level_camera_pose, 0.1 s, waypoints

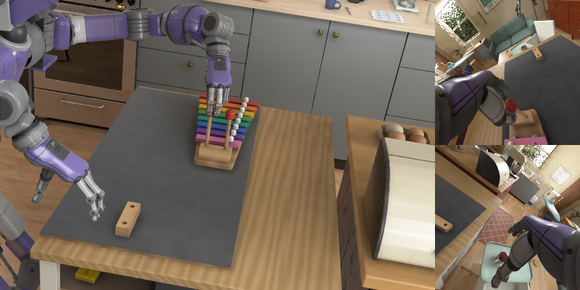R -202 670 950, 0 100 0, 99 0 -14, 96, tips 15 -12 123, 21 106 124, 4 106 125, -13 107 122. L 65 708 1517, 0 100 0, -18 0 98, 38, tips 15 -20 124, 24 -73 125, 6 -73 125, -10 -40 64. Base. Camera 1767, 6 48 88, 99 -12 0
R449668488500600500599500486096t500500500i500500500m500500500r500500500 L516677629500600500482500598038t500500500i500500500m500500500r500500500 B500500500

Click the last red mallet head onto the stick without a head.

L516674629500600500483500599039r500500502
